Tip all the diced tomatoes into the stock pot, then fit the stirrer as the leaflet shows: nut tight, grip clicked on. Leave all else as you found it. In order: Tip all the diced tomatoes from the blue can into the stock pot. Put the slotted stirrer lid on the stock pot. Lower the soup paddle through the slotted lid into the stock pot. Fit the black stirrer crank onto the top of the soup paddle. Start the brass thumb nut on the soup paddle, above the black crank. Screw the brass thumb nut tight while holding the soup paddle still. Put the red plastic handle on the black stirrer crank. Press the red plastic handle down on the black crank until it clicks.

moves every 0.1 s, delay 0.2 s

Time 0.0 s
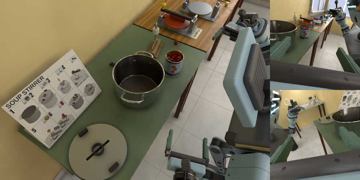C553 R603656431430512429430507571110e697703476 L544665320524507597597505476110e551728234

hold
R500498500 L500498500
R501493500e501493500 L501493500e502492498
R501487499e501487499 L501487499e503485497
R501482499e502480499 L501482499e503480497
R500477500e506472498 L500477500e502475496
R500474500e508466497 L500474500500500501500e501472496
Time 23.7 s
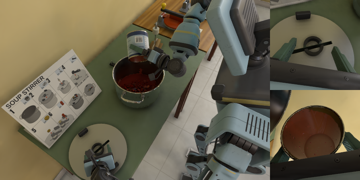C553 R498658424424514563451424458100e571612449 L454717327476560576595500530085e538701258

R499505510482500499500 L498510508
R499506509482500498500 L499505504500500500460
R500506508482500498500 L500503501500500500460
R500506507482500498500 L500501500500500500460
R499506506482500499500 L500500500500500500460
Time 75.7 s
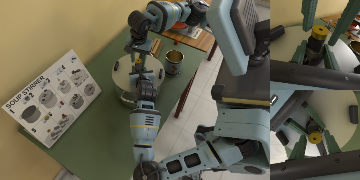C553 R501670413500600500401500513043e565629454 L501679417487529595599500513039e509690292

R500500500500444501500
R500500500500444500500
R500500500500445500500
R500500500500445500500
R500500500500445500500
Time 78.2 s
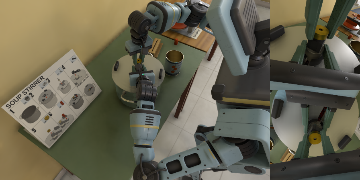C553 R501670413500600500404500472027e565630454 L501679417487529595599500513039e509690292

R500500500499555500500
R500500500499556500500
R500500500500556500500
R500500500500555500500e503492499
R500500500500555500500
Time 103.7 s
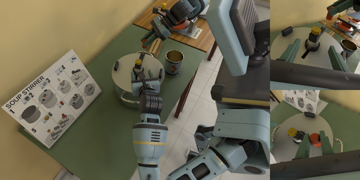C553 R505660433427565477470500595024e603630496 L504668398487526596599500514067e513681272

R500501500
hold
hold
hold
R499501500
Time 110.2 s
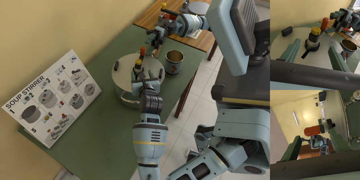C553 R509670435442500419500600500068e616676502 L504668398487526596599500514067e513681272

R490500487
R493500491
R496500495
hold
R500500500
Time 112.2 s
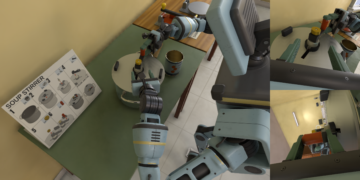C553 R505670429442499419500600500051e610676500 L504668398487526596599500514067e513681272

hold
hold
hold
hold
hold
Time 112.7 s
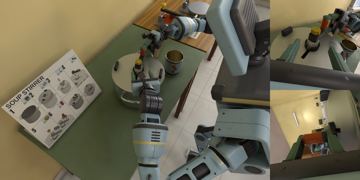C553 R505670429442499419500600500051e610676500 L504668398487526596599500514067e513681272

hold
hold
hold
hold
hold
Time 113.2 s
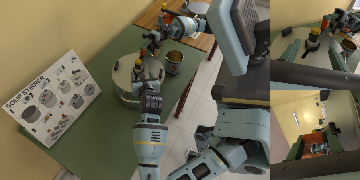C553 R505670429442499419500600500051e610676500 L504668398487526596599500514067e513681272

hold
hold
hold
hold
hold
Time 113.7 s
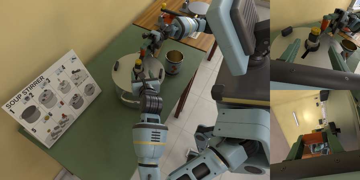C553 R505670429442499419500600500051e610676500 L504668398487526596599500514067e513681272

hold
hold
hold
hold
hold
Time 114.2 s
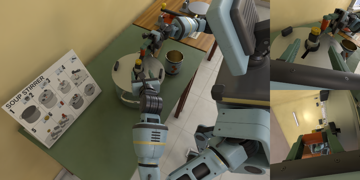C553 R505670429442499419500600500051e610676500 L504668398487526596599500514067e513681272

hold
hold
hold
hold
hold
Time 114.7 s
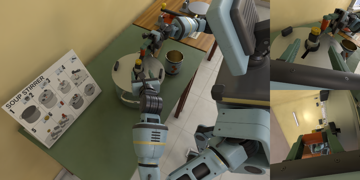C553 R505670429442499419500600500051e610676500 L504668398487526596599500514067e513681272

hold
hold
hold
hold
hold
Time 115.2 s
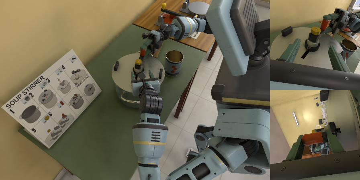C553 R505670429442499419500600500051e610676500 L504668398487526596599500514067e513681272

hold
hold
hold
hold
hold
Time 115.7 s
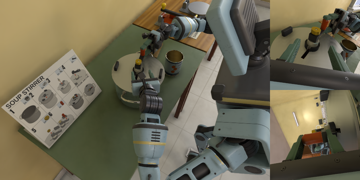C553 R505670429442499419500600500051e610676500 L504668398487526596599500514067e513681272

hold
hold
hold
R500500500501500499521
hold
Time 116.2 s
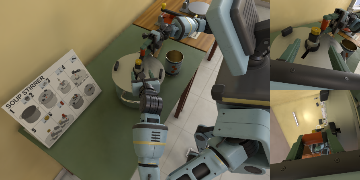C553 R505670429442499419500600500051e610676500 L504668398487526596599500514067e513681272

R500500500500500500500
hold
hold
R501500502 L500498498499500500500
R504500505 L501496494498500500500
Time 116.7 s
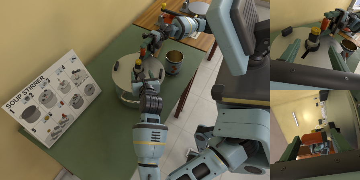C553 R505670429442500419500600500072e610676500 L504668398487526596599500514067e513681272

R509500511 L503491488497499500500
R513499517 L504485483496499500500
R517498522 L505482479494499499500
R520496527 L505481477493499499500
R521495530 L505481477494499499500
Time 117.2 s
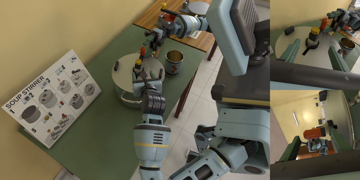C553 R510670436442500419500600500072e617676502 L506662391486532594599500515067e514674267

R522492531 L504482477494499499500
R519493525 L503486481495499499500
R513495518 L503490488497500499500
R507498510 L502494494498500499500
R502499504
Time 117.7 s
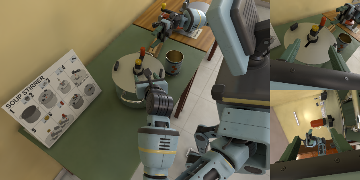C553 R520667450442500419500600500072e629673506 L508654380485541590599500517067e517665261

hold
hold
hold
hold
hold
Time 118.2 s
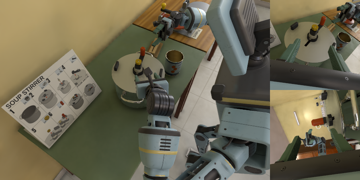C553 R521667451442500419500600500072e630673506 L508654379485542589599500517067e517665261

hold
hold
hold
hold
hold
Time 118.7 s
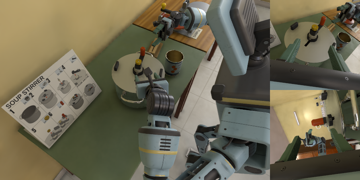C553 R521667451442500419500600500072e630673506 L508654379485542589599500517067e517665261

hold
hold
hold
hold
hold
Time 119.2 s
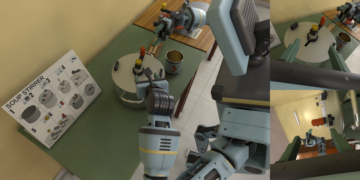C553 R521667451442500419500600500072e630673506 L508654379485542589599500517067e517665261

hold
hold
hold
hold
hold
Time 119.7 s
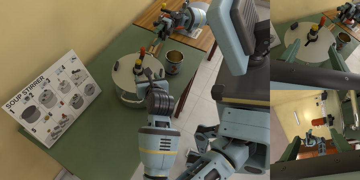C553 R521667451442500419500600500072e630673506 L508654379485542589599500517067e517665261

done
